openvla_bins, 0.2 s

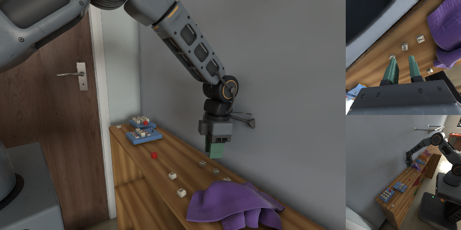R 121 107 518, -3 96 28, 11 29 -95, 26. Base. Camera 318, 2 -96 -28

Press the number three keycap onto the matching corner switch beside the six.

132 133 125 127 139 130 71 128 128 128
